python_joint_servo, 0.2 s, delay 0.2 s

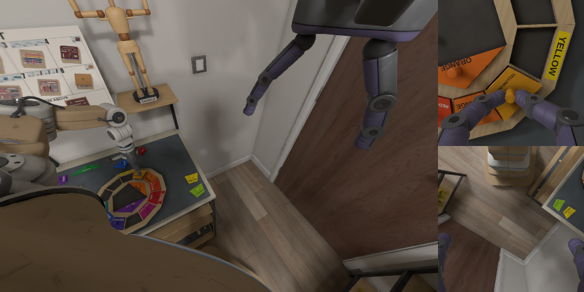R joints 151 -17 -137 55 77 99 -148, 283 24 530, 0 0 -100, 0 100 0, 126, tips 0 -74 146, 0 74 147. L joints 62 77 -89 79 -70 -2 -15, 248 584 53, -12 1 -99, 29 96 -2, 7, tips 0 11 146, 0 -12 147. Torso joints 600. Base. Camera 86 43 651, 61 33 -72, 48 -88 0
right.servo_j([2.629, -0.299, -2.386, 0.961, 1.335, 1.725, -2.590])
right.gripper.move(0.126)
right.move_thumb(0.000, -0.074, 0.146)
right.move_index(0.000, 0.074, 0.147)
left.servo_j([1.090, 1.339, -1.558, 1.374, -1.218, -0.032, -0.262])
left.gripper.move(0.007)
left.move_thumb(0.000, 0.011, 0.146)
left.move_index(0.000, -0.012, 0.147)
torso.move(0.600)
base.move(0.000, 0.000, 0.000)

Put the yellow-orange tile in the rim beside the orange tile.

left.servo_j([1.069, 1.327, -1.564, 1.359, -1.189, -0.030, -0.265])
left.gripper.move(0.000)
left.move_thumb(0.000, 0.001, 0.141)
left.move_index(0.000, 0.005, 0.140)
